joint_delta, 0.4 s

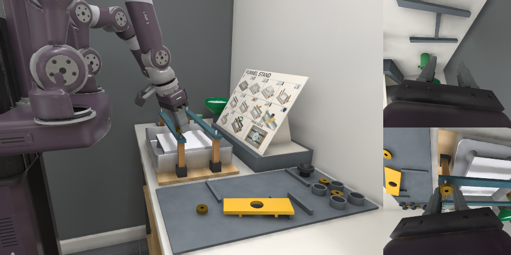R joints -19 3 32 128 1 -3 -1, 360 -88 182, 33 11 -94, -31 95 0, 29. L joints 40 -2 80 66 -101 -1 66, 425 490 146, 45 36 -82, -16 93 33, 50. Torso joints 768. Base. Camera 192 -804 406, 26 92 -30, 96 -27 -1

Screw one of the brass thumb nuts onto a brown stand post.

R500512511495496480504471 L500501499500500500500500 B500500500
